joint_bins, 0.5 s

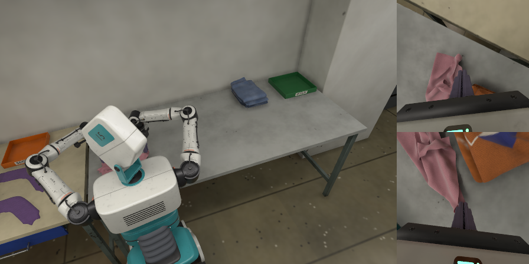R joints 111 26 -104 92 -71 85 12, 471 -100 858, 0 0 -100, 78 -63 0, 2. L joints 114 29 -112 85 112 -83 -11, 510 153 855, 0 0 -100, 89 46 0, 2. Torso joints 212. Base. Camera -654 -53 1936, 70 -25 -67, -40 -91 -8

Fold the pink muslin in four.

129 129 129 129 129 130 125 11 129 130 129 130 128 127 126 0 128 128 128 128
